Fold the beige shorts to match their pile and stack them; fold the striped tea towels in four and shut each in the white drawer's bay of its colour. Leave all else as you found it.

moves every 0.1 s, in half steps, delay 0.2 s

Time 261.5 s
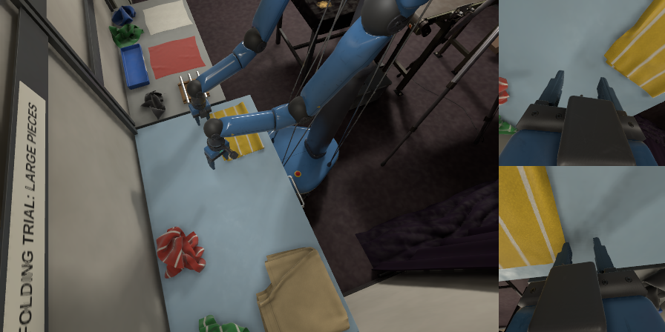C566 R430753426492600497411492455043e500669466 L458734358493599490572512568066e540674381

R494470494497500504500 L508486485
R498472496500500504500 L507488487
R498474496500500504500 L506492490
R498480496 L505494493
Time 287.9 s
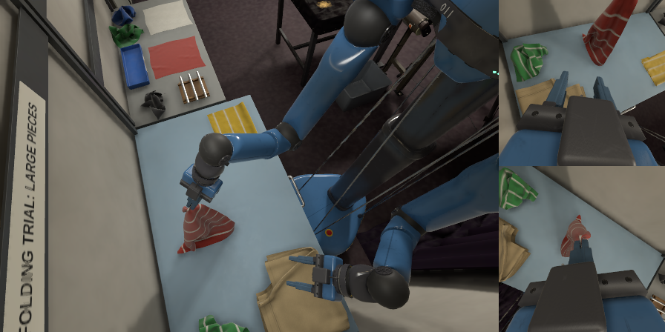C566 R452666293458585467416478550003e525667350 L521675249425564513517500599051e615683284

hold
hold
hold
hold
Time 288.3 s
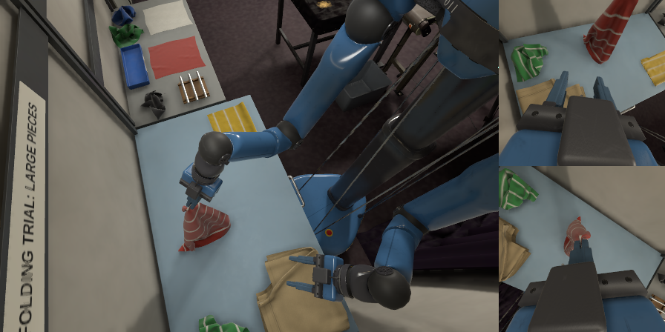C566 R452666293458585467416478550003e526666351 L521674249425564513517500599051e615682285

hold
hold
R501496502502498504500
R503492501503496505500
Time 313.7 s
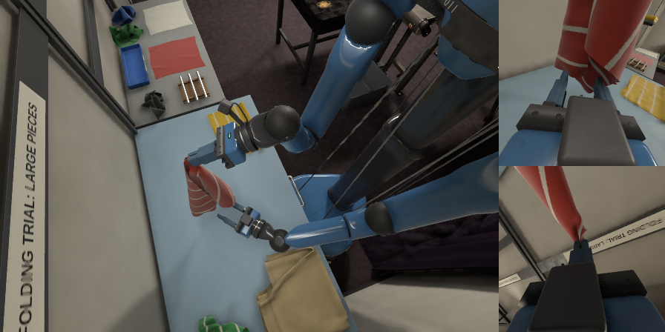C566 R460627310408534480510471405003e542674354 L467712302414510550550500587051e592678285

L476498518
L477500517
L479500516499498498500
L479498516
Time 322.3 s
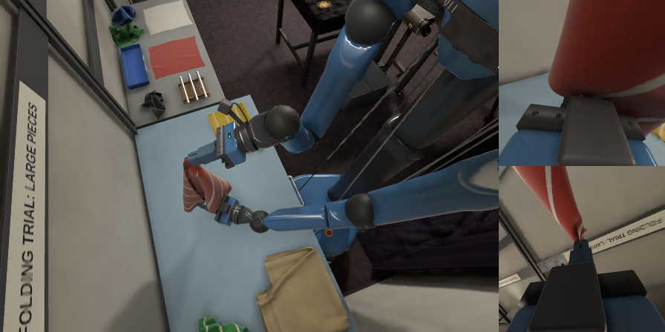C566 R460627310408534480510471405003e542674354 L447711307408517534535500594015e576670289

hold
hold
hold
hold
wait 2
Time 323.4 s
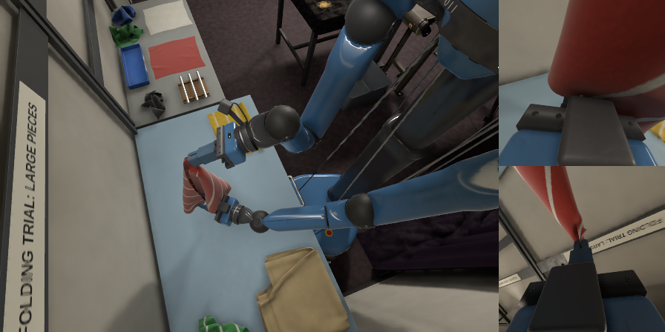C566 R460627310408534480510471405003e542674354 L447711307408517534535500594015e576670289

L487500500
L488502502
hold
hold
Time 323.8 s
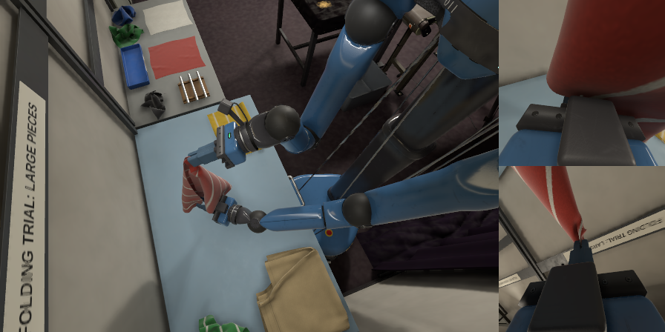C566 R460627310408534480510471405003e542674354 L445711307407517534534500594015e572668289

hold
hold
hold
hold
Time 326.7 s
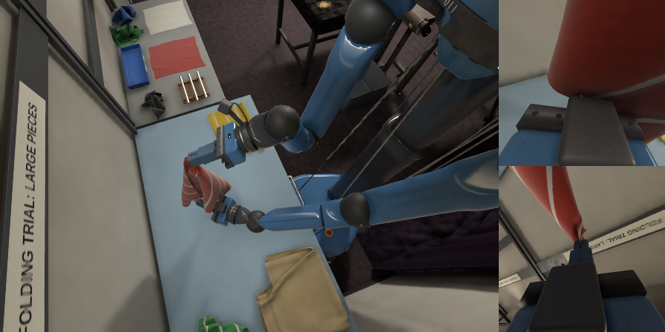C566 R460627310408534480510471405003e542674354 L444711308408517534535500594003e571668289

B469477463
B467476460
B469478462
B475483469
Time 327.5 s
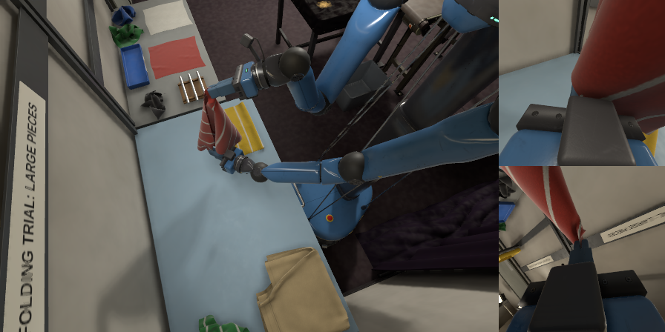C566 R469626362406534496493470405003e556674389 L453710362415517549550501586003e574668320

R497502499500502500500
hold
hold
R505496504
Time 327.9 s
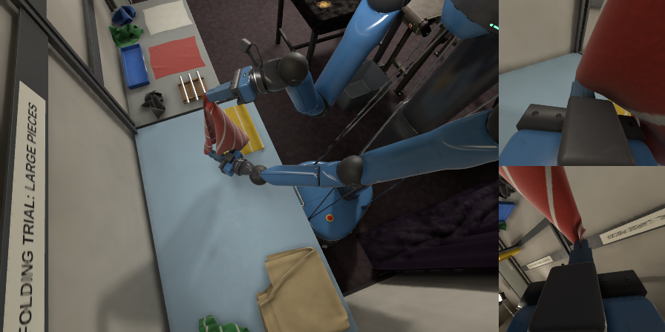C566 R467627358406535497492472404003e556674388 L451711359415517550550499586003e574668319

hold
hold
hold
hold
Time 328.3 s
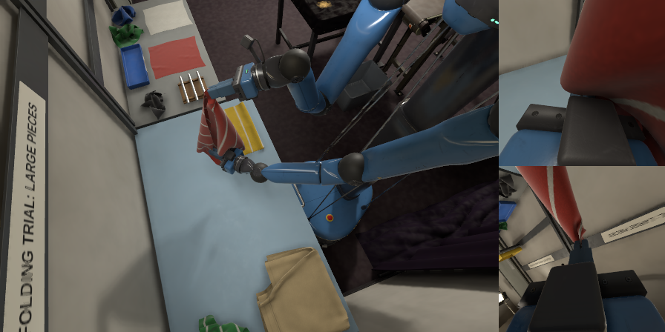C566 R468626361406534497492471405003e556674389 L452711361415517550550500586003e574668320

hold
hold
hold
hold
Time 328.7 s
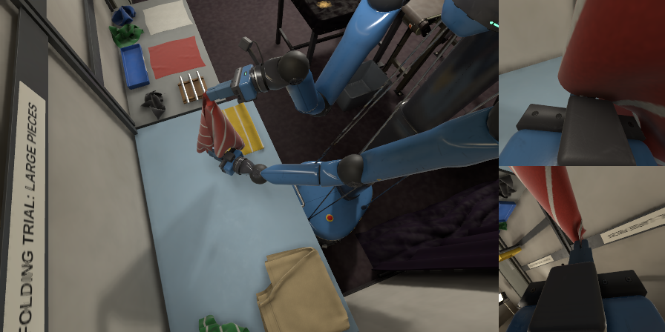C566 R467627360406534497492471405003e556674389 L452711360415517550550500586003e574668319

hold
hold
hold
hold
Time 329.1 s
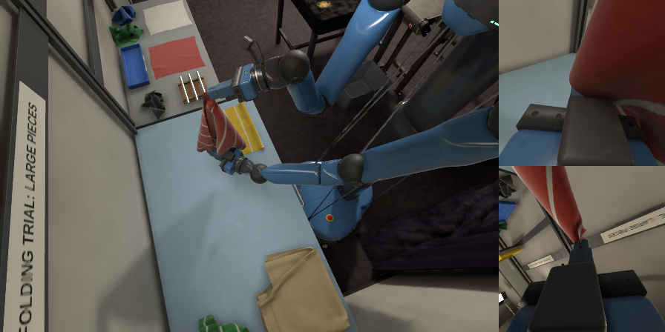C566 R468627360406534497492471405003e556674389 L452711360415517550550500586003e574668320

hold
hold
hold
hold
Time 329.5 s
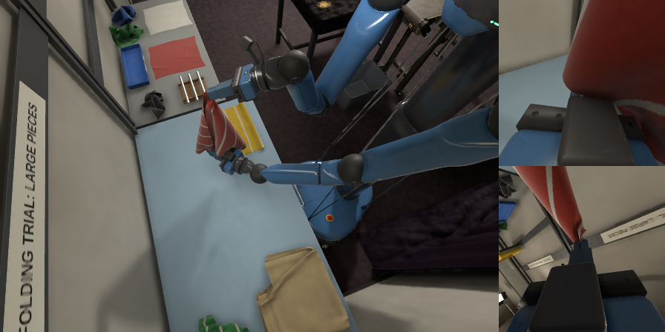C566 R468627360406534497492471405003e556674389 L452711360415517550550500586003e574668320

hold
hold
hold
hold
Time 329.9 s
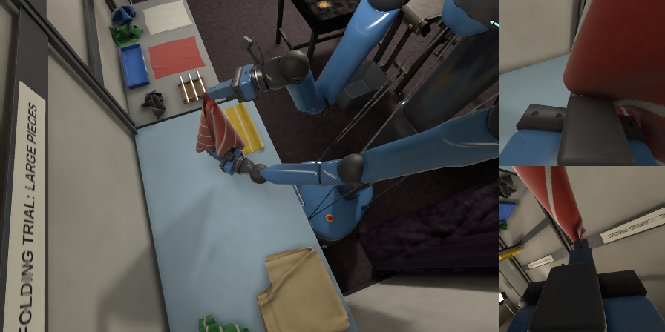C566 R468627360406534497492471405003e556674389 L452711360415517550550500586003e574668320

hold
hold
hold
hold
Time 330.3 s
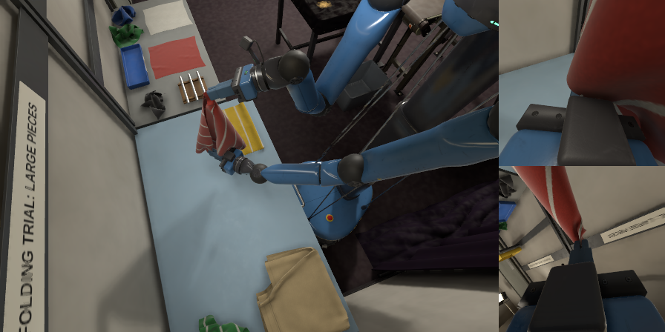C566 R468627360406534497492471405003e556674389 L452711360415517550550500586003e574668320

hold
hold
hold
hold
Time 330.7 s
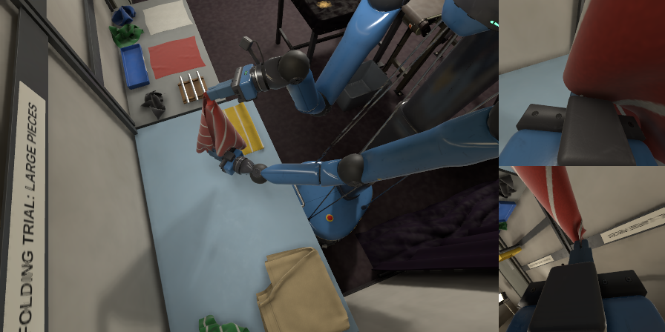C566 R468627360406534497492471405003e556674389 L452711360415517550550500586003e574668320

hold
hold
hold
hold
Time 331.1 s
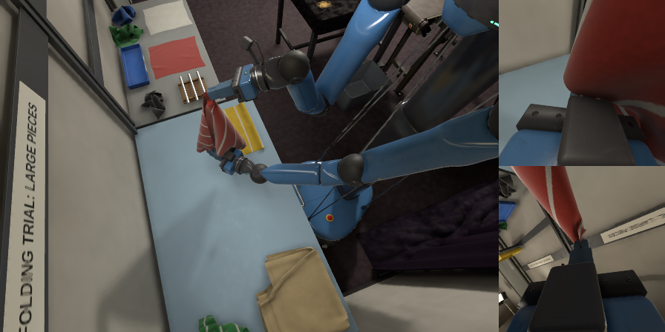C566 R468627360406534497492471405003e556674389 L452711360415517550550500586003e574668320

hold
hold
hold
hold
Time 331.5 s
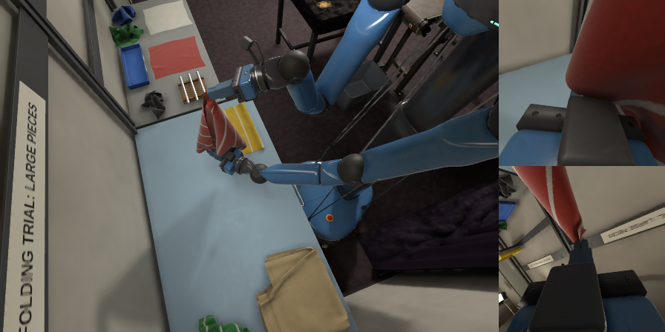C566 R468627360406534497492471405003e556674389 L452711360415517550550500586003e574668320

hold
hold
hold
hold
hold
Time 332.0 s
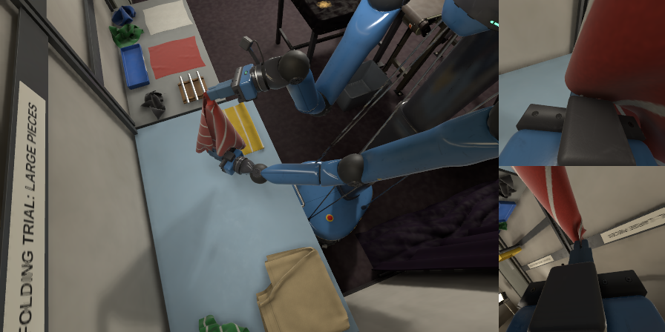C566 R468627360406534497492471405003e556674389 L452711360415517550550500586003e574668320

hold
hold
hold
hold
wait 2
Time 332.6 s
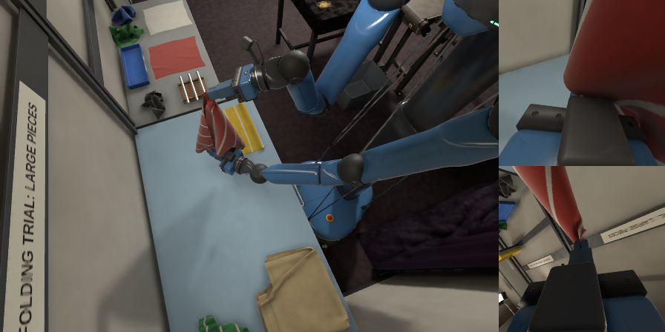C566 R468627360406534497492471405003e556674389 L452711360415517550550500586003e574668320

hold
L501500497
R500500500499500498500 L502500495497500499500
R500500500498498496500 L506498490
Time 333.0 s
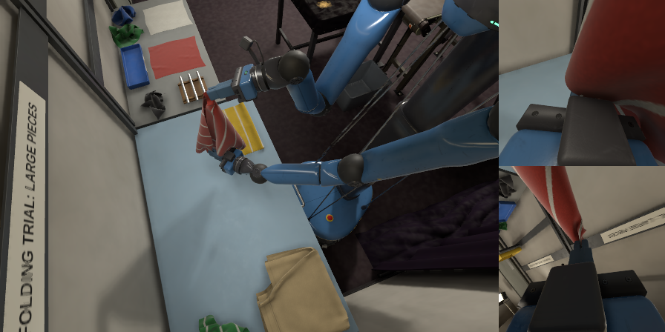C566 R468627360406534497492471405003e556674389 L452711360415517550550500586003e574668320

R503500501498498496500 L508498485495500498500
R503500501495498496500 L509498479492502498500
R500500500494498494500 L511498474490502499500
R500502500493496492500 L513498470489502497500
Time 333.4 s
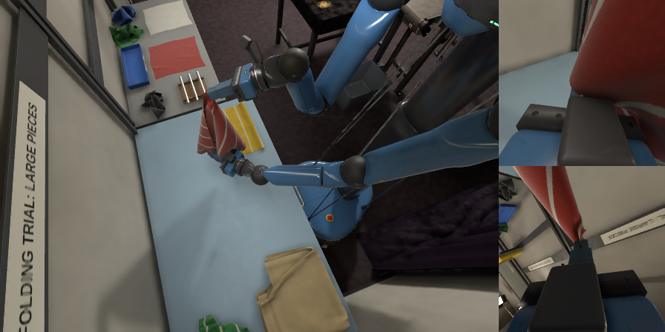C566 R468627360407536496493470405003e555674388 L453711357415520549551502586003e576669318

R503502501493496490500 L514498467486502496500
R503504501493496490500 L514498463486502496500
R501506502492496489500 L517498459485502497500
R501506502492494489500 L519496456484500495500
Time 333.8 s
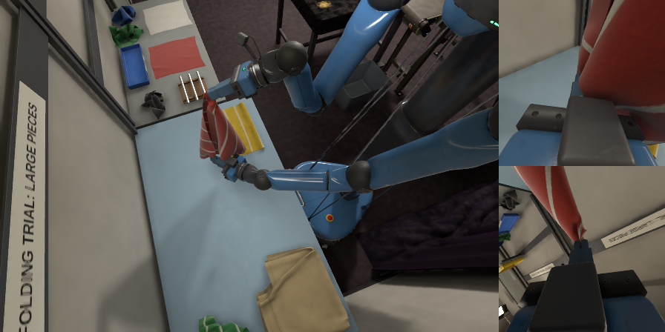C566 R468627360410542491493465406003e553673388 L456711350417527548552509585003e581672316

R500506504491494487500 L520496453483500493500
R500508504491494487500 L520494453482502496500
R500510504492494489500 L521496450482502496500
R500510504492496489500 L521494450484502495500
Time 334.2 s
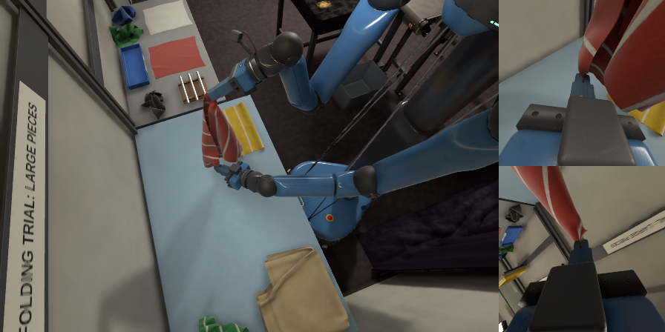C566 R468629361414549484494460409003e549671389 L461710340418536545553517583003e587675313

R501512506491496487500 L522492452484502495500
R499514507492494489500 L520488453484502495500
R496514509492494489500 L522488452484502495500
R495516512492496489500 L521486450484500495500
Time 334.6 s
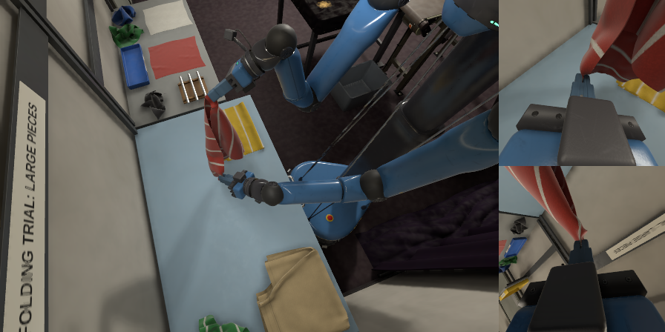C566 R468632362420556478493455411003e546670391 L465709329420545541555526579003e591677310

R495518512492496489500 L522484452484500495500
R496520509493494490500 L522482452484502495500
R496520509493494490500 L520480453485502497500
R497522506492496489500 L521480455485502497500
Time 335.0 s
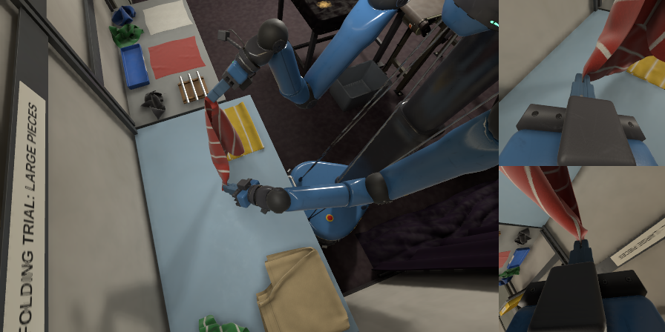C566 R466636364426561471492450414003e544670395 L471705318423553535557533575003e595678308

R497522504492496489500 L521480455484502495500
R499524503492496489500 L522478456485502494500
R498526501492496489500 L522476456485500494500
R497530499492494489500 L523474458484502495500
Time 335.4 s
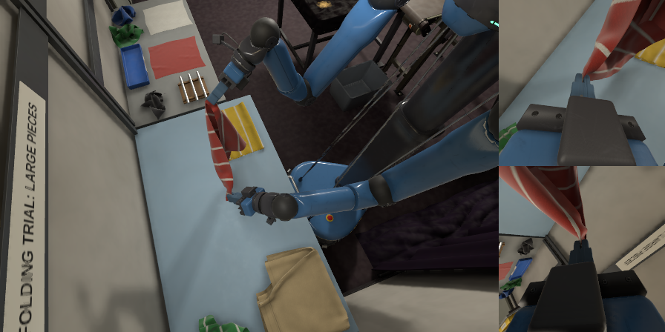C566 R466641365433565465491445417003e544671399 L475701308425559530559540570003e597679307

R496532497492494489500 L523472458482502496500
R498534496492496489500 L521468459482502496500
R500536496492496489500 L521466459483502493500
R499536494490494490500 L522466461483502493500
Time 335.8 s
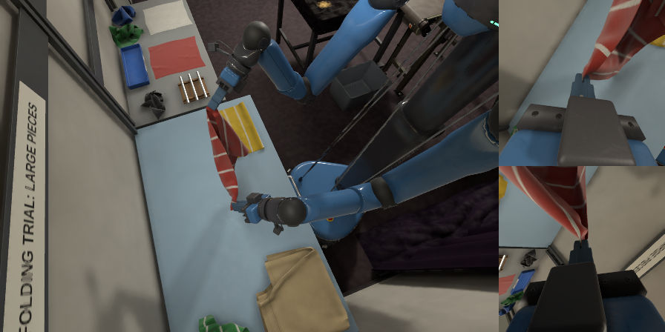C566 R465648365440568458489441420003e545672402 L481695299428565523562546564003e597679305

R499536494489494488500 L522468461481500494500
R499534494491494487500 L521468464481502494500
R499532494491494487500 L518470465481502494500
R500530491491494487500 L517472468482502496500
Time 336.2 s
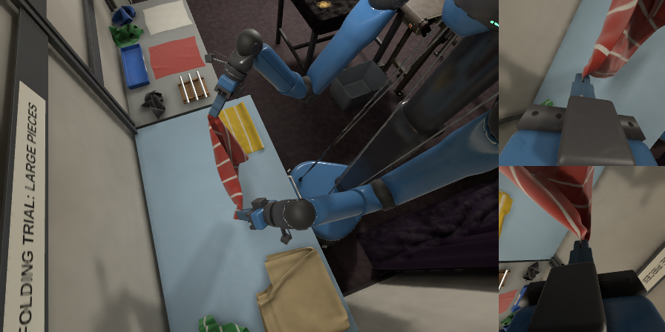C566 R465656364449570450487436424003e547674404 L486687290431571514565551556003e596678303

R501530490491496487500 L518474470484502495500
R502528487492496489500 L518476470483500493500
R503526485492494489500 L515476474484502495500
R505522484492494489500 L514478476484502495500
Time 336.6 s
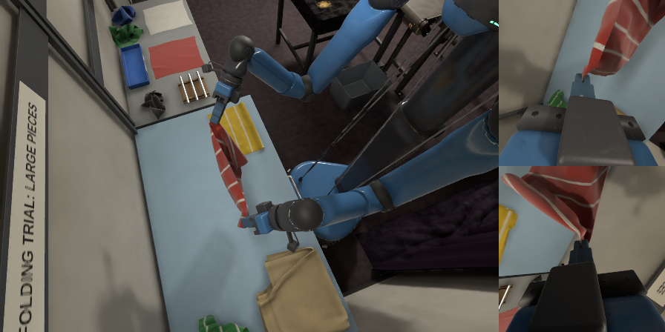C566 R465663361458571444483433428003e548674406 L490681283434575506568556548003e594677302

R505520484493496490500 L513480477484500495500
R505520484493496492500 L512482480486502496500
R505518484493496492500 L511484483489502497500
R504514486493498492500 L510486485489500497500
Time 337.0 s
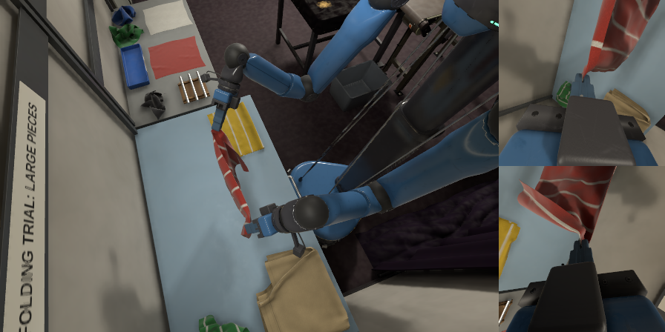C566 R465668358466571438480430431003e548674406 L493677277437578497570558541003e592677301

R503512489494498494500 L508488489489500497500
R504510491495498496500 L506490490492500498500
R502508492498498496500 L505492493495500498500
R502506495498498496500 L504494495
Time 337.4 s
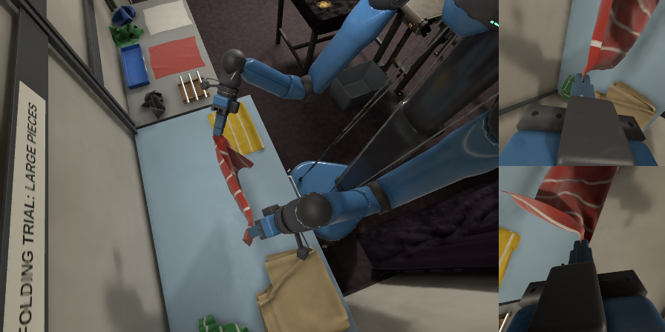C566 R466672355471570434478428434003e549674406 L495674274439579491572560536003e591676301

R501502497 L501496497497502499500
hold
hold
hold
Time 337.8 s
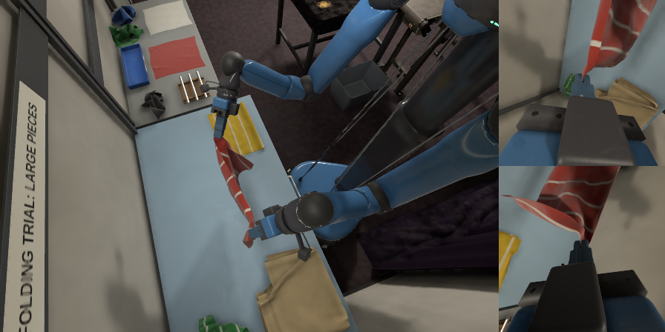C566 R466673354473570433477428434003e549674406 L495673273440579489573560534003e590676300

hold
hold
L503500501
hold
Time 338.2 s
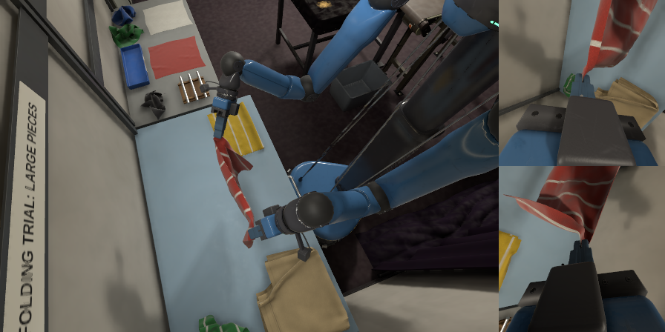C566 R466673354473569433477428434003e549674406 L495673273440579489573560534003e590676300

hold
hold
hold
hold
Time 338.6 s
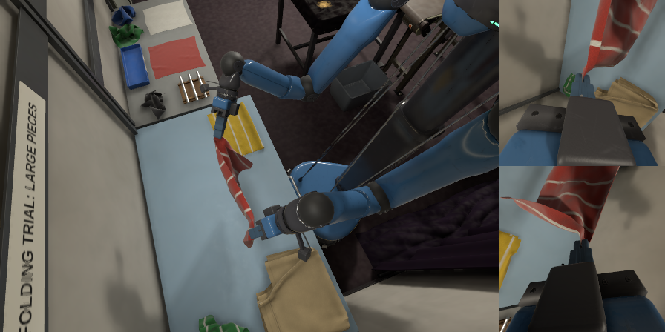C566 R466673354473569433477428434003e549674406 L496673273440579489573560534003e590676300

hold
hold
hold
hold
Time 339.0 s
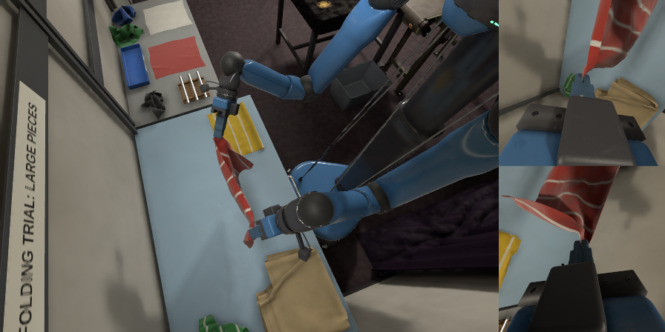C566 R466673354473569433477428434003e549674406 L496673273440579489573560534003e590676300

hold
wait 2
R498500501 L496498502
R493500504 L493498504
R485498506501500502500 L488500507501500502500
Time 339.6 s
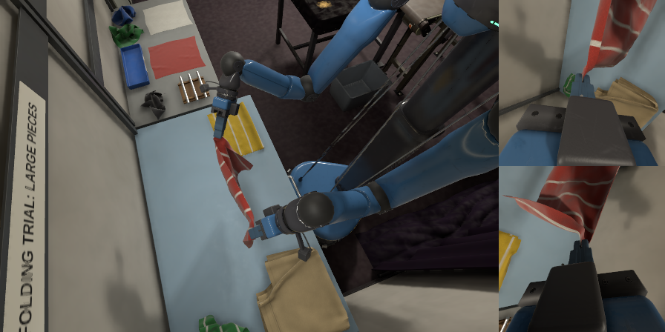C566 R466673354473570433477428434003e549674406 L496673273440579489573560534003e590676300

R480498509 L481500508499500503500
R474500512499498503500 L473498510499500503500
R468502513 L467498511499500503500
R463502516500500504500 L464498513499500503500
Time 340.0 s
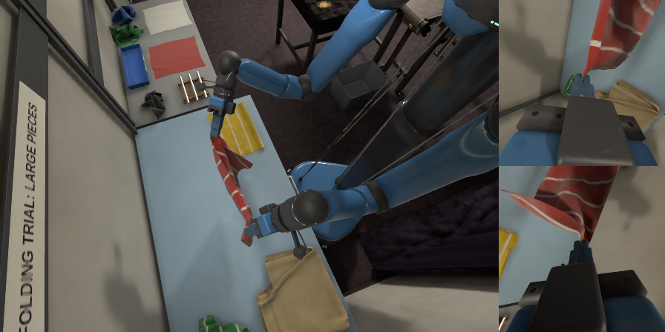C566 R463673355473569433478428434003e547673406 L492673275439578489572561534003e589675301

R461502516501498506500 L462498514499500503500
R458502516500498504500 L459498513500500504500
R457502517500498504500 L459498513500500504500
R457502517500498504500 L457498514498500505500
